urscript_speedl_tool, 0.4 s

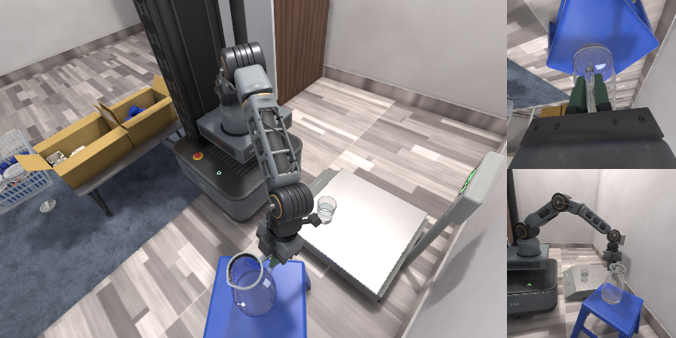R -19 598 241, -24 95 -20, 62 -1 -78, 13. Camera 1044, -8 74 66, 99 11 0

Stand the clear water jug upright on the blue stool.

speedl(in_tool([0.003, -0.001, 0.010, 0.00, -0.05, 0.00]), a=5)
rq_move(255)
